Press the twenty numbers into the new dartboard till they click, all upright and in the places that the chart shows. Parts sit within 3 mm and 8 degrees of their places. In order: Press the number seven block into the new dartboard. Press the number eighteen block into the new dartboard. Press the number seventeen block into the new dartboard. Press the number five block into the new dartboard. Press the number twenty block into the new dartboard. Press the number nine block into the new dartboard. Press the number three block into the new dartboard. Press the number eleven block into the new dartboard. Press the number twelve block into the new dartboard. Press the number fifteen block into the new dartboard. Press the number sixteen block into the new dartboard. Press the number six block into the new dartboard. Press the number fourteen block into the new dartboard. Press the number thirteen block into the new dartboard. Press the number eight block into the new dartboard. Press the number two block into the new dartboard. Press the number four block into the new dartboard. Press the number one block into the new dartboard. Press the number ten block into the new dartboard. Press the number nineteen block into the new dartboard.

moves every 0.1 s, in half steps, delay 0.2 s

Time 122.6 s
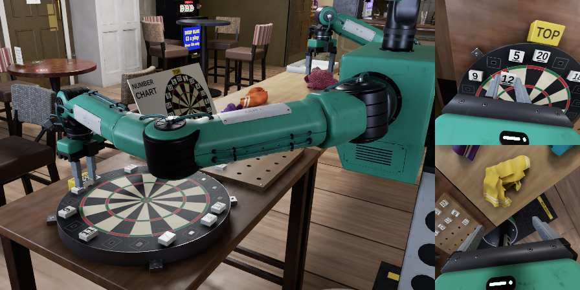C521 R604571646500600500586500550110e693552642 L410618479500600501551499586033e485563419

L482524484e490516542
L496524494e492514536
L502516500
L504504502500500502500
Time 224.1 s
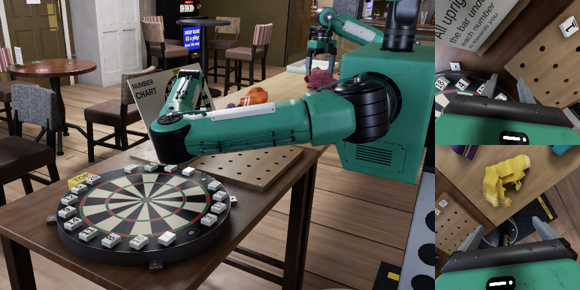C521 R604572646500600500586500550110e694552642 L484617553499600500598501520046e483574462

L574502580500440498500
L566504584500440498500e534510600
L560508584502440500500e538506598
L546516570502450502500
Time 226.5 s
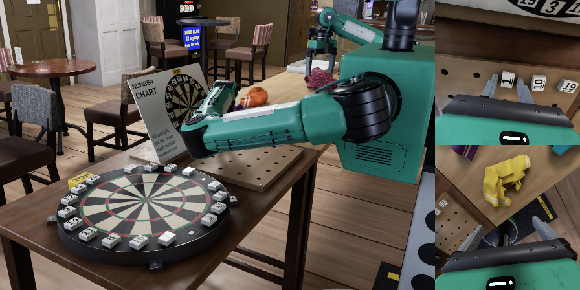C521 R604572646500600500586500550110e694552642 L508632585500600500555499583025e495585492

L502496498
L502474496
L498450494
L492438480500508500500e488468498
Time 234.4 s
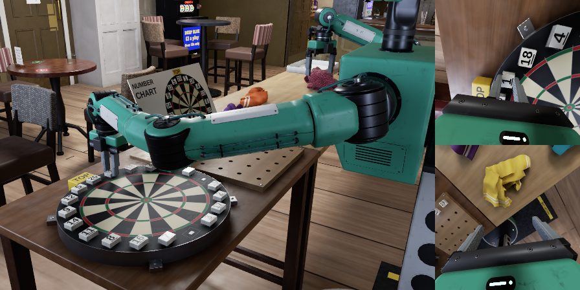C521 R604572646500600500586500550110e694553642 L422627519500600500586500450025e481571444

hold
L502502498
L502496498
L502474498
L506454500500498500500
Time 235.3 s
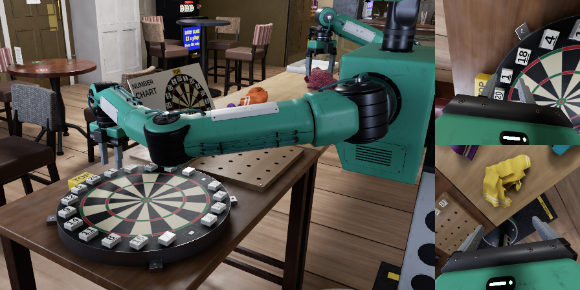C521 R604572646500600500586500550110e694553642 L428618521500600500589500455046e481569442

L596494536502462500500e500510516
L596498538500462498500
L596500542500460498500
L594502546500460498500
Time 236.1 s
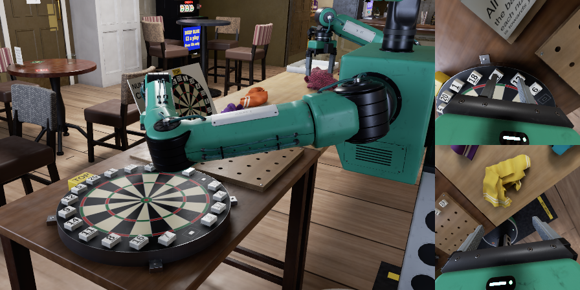C521 R604572646500600500586500550110e694553642 L463617538500600500600500505046e482574447

L584500560502460498500e508516570
L582500562500460500500e510514576
L580502564500460500500
L576500568500462500500
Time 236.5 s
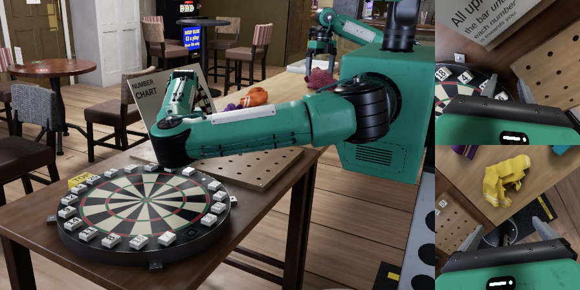C521 R604572646500600500586500550110e694553642 L480617550500600500595500532046e483576459

L574500572500462498500
L572500574502462498500
L568500576502460500500
L562500578500460500500
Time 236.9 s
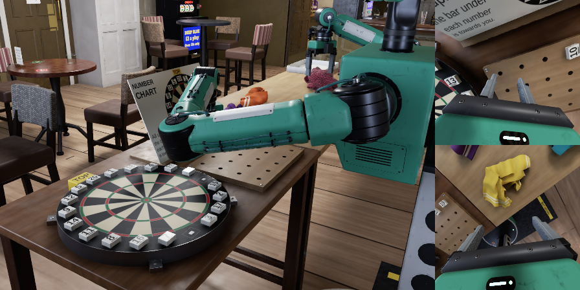C521 R604572646500600500586500550110e693553642 L496617566501600500582500557046e487578476

L558500582500462500500
L556502584502462500500e546496594
L550506584502462500500
L542510578502464500500
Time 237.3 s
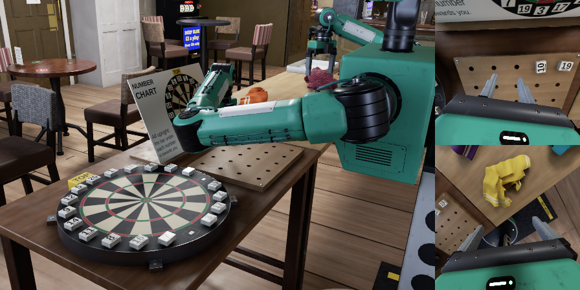C521 R604572646500600500586500550110e693553642 L510617585501600500560500580046e495579495

L532520562500470500500
L520526542502478502500
L510530520
L504526504502496500500
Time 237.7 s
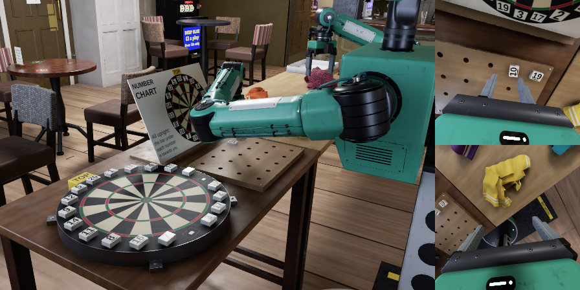C521 R604573646500600500586500550110e693552642 L516620599500600499541500591046e503579508

L500518496
L500510496
hold
hold
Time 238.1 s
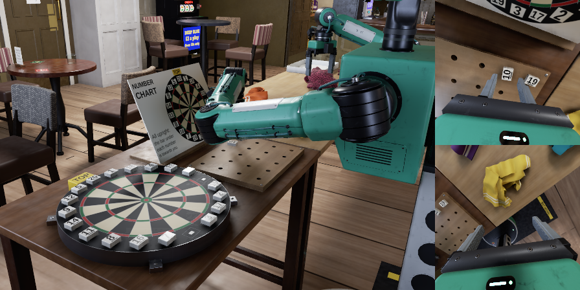C521 R604572646500600500586500550110e693552642 L517624600500600500539500592046e504581508

hold
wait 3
L500498496
hold
hold
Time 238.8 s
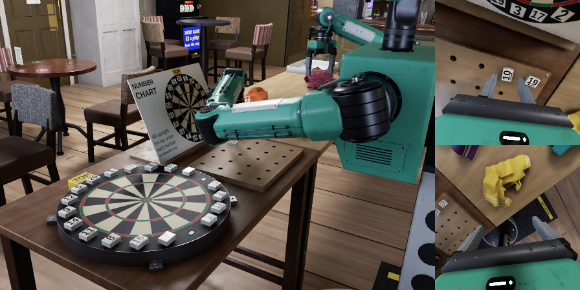C521 R604572646500600500586500550110e694552642 L516624600500600500540500592046e504581508

hold
L504518496500502500500
L504534494
L504536494
L502526496500500502500
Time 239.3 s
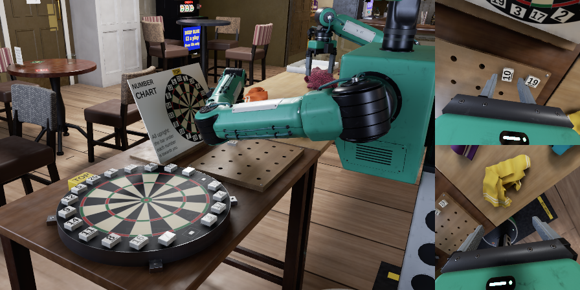C521 R604572646500600500586500550110e694552642 L517628600500600500540500592046e505583507

L502518498
L502510498500500500460
L500504496500500500460
L500500496500500500460
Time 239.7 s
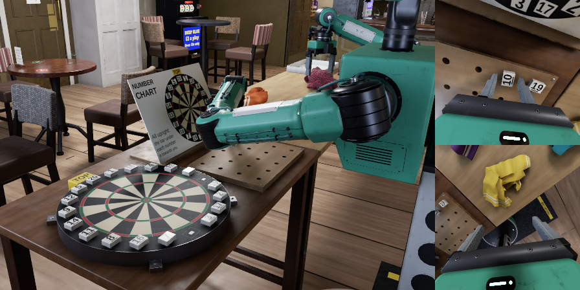C521 R604572646500600500586500550110e694552642 L517632600500600500540500592046e505585507

L502500496502500500475
L502496498
L502474498500500500500e502482512
L500448494500502500500e496468512
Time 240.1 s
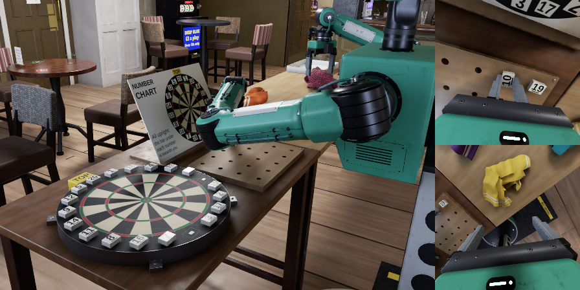C521 R604572646500600500586500550110e694552642 L517632600500600500540500592025e505585507

L494436474500512500500
L488440448500524500500
L480456422500540500500
L474470404498552500500
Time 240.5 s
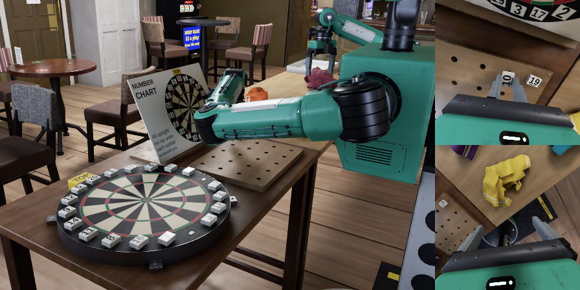C521 R604572646500600500586501550110e693552642 L516621597500600500545500589025e500579503

L470486394498558500500
L470494390498558500500
L470500390498558500500e460498404
L470502390498558500500e466494404
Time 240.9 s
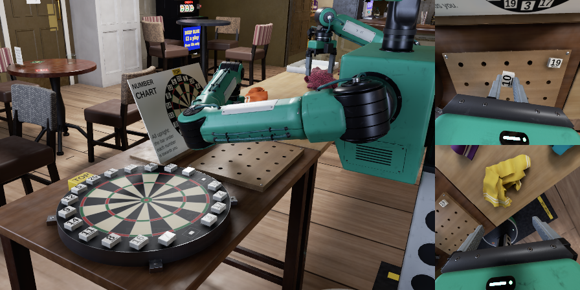C521 R604572646500600500586501550110e694552642 L510616575499600501578500563025e490579485

L468502392498558498500
L468502390498560498500
L470502390498560500500
L470504390498560500500
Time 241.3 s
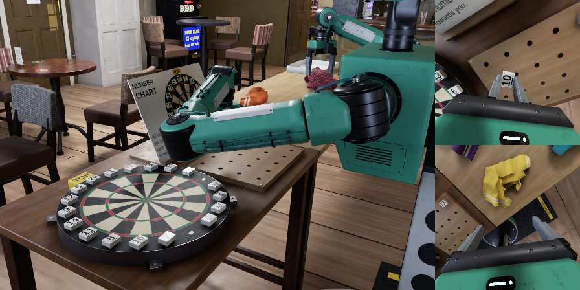C521 R604572646500600500586501550110e694552642 L504616556500600501595500531025e484578463

L470504392498558500500
L470504392500558500500
L472506400500558500500
L476510412498556500500
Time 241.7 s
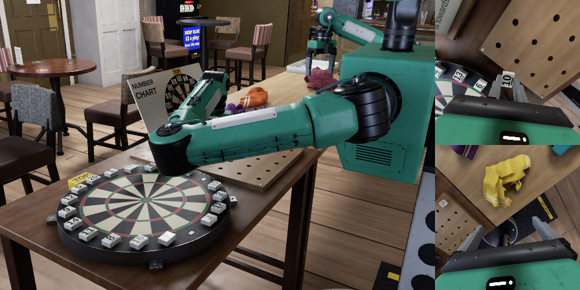C521 R604572646500600500586501550110e694553642 L498616533500600500599500489025e483576439

L482516432498546500500
L488522450500534500500
L494526474500518500500
L498524490
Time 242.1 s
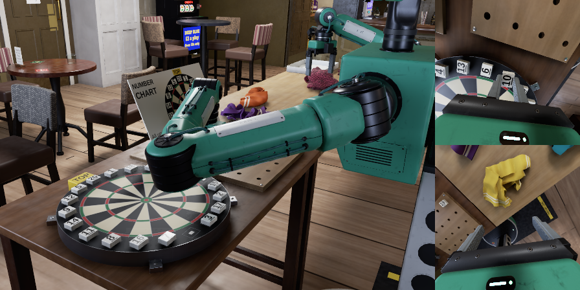C521 R604572646500600500586500550110e694553642 L493618517500600500589500454025e485575424

L502516498e498502510
L502506498
hold
hold
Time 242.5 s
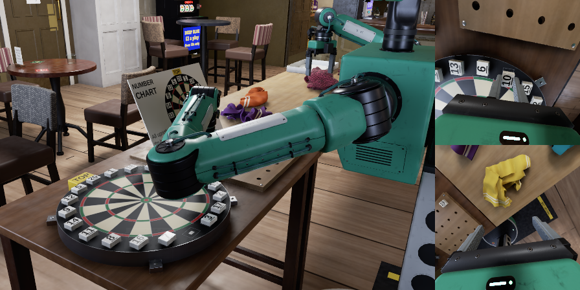C521 R604572646500600500586500550110e694553642 L492622515500600500586500450025e486575422

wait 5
L502502500
hold
hold
hold
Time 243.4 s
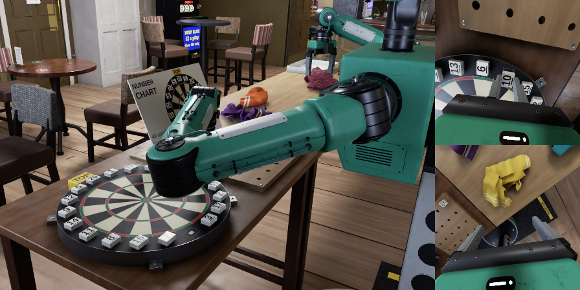C521 R604572646500600500586500550110e694553642 L492622515500600500587500450025e485575422

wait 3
L500504496
L500508496
L502512496
L502514498
L502514498
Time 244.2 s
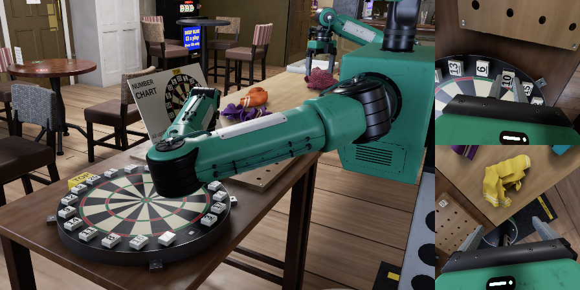C521 R604572646500600500586500550110e694553642 L492623515500600500587500450025e486576422

L502514498500502500500
L502514498
L502512498
L500512498
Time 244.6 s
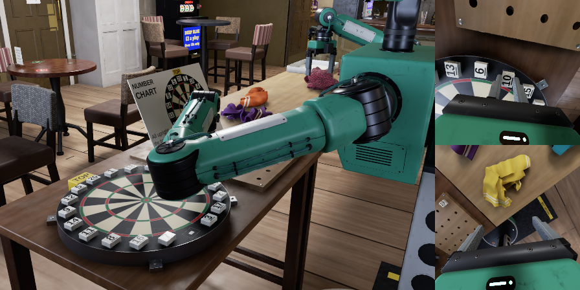C521 R604572646500600500586500550110e694553642 L492626515500600500586500449025e486577422

L502514498
L502520498
L502524498
L500502498500500500500
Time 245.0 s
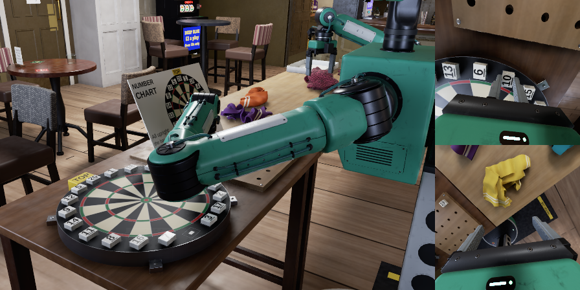C521 R604572646499600500586501550110e694552642 L492626515499600500586501449025e486577422

hold
hold
hold
hold
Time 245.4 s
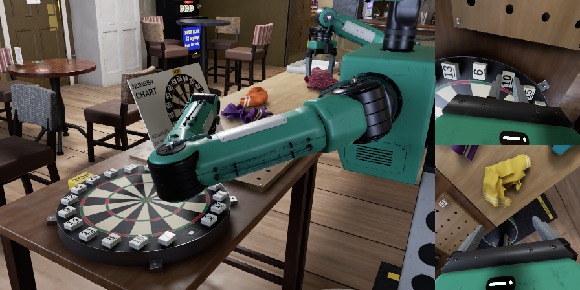C521 R604573646500600500586500550110e693553642 L492627515500600500586500449025e486577422

hold
L502498498
L502496498500500500500
hold
hold
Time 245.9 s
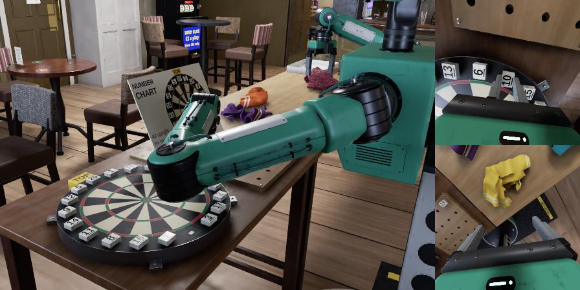C521 R604572646500600500586500550110e694553642 L492627515500600500586500449025e486577422

L502500498
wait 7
L502502498500500500521
hold
hold
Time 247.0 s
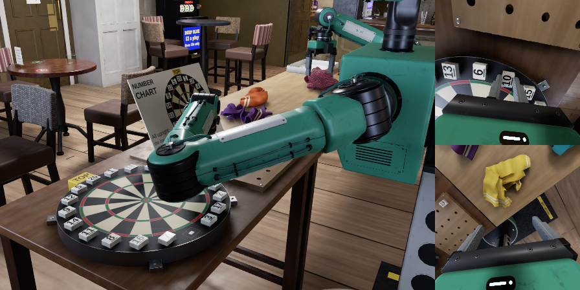C521 R604572646500600500586500550110e694553642 L492627515500600500586500449028e486577422

hold
hold
L500486498
L500462498
L506454512500490500500
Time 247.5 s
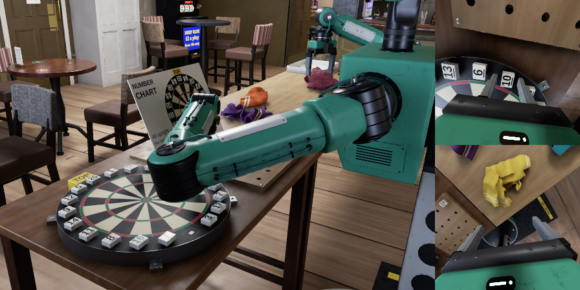C521 R604572646500600500586500550110e694553642 L492626515500600500586500449046e486577422

L514466534500474500500
L522480562500464500500
L530490580500462500500
L534494592500462500500
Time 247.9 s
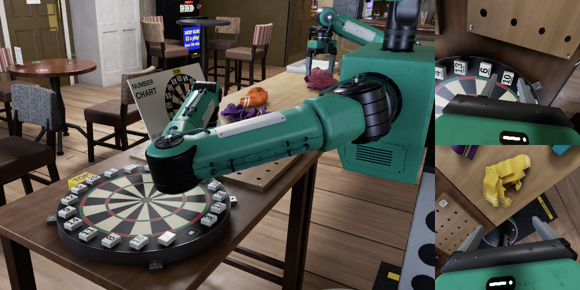C521 R604572646500600500586500550110e694553642 L494618522500600500593500463046e484576430

L534496594500462500500
R502500496 L534498594502460500500e502508610
L534500594502460500500e508506608
L534502594502462500500e514508608
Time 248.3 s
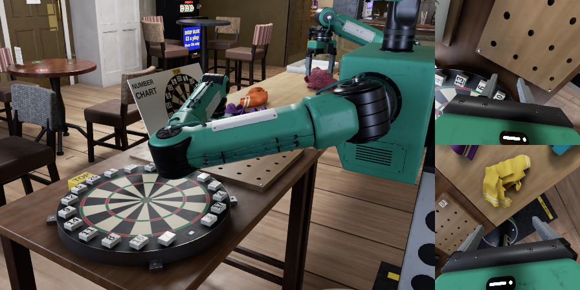C521 R604572646500600500586500550110e694553642 L502617544500600500600500494046e483578452

L534502594502462500500e520508606
L534500594502462500500
L534500594502462500500
L534500592500462500500
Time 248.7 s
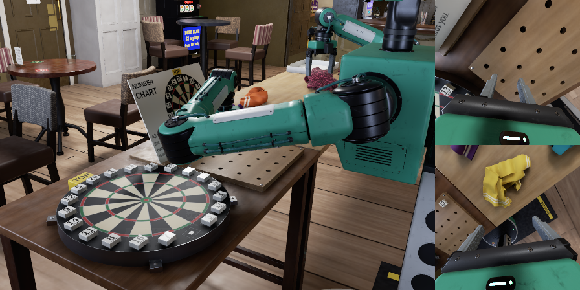C521 R604572646500600500586500550110e694552642 L508617562500600500598500518046e486578473

L534500594500460500500
L534500594502462502500
L534500594502462502500
L534500592502462500500
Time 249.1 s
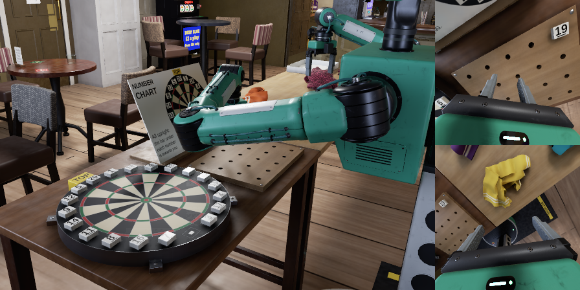C521 R604573646500600500586500550110e694552642 L515617585500600499588500547046e494578493

L532500594502460500500e560486592
L532504590502462500500
L530508588502462502500
L526516574502466502500
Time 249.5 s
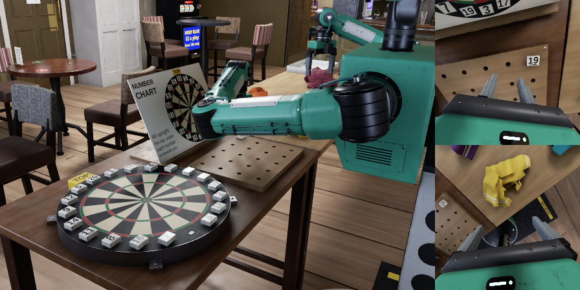C521 R604572646500600500586500550110e693552642 L521617602501600499574500568046e505576511

L520522556502474502500
L512528530502484500500
L504528510
L500522498
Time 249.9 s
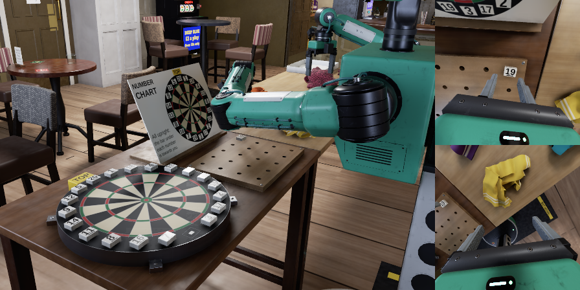C521 R604573646500600500586500550110e693552642 L525622615500600499559501581046e516576522

L500514496
hold
hold
hold
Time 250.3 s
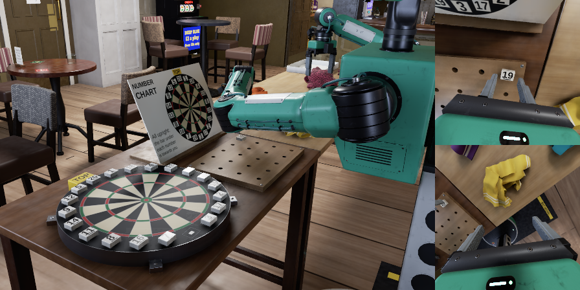C521 R604572646500600500586500550110e693552642 L525625615500600499559500581046e517577522

L500504496
L502518496502500500500
L504532494
L504532494
L504526496
